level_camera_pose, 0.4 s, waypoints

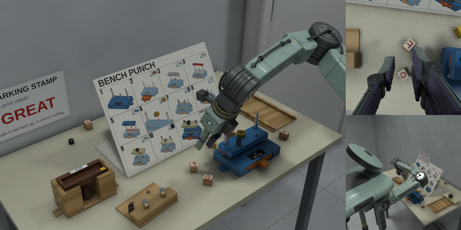R 79 715 946, -30 90 31, 71 -1 70, 22. Base. Camera 1657, 0 55 83, 100 1 0
R520679486470590531571499570022 B500500500

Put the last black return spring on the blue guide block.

R489685466466592521551499586022
